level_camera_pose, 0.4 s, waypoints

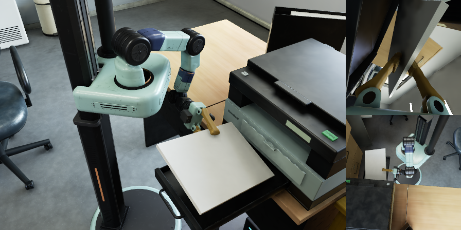R 118 661 679, 45 -4 -89, 25 -95 18, 10. Camera 783, 0 65 76, 100 0 0
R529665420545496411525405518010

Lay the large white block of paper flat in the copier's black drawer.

R534671417553486417522407530000
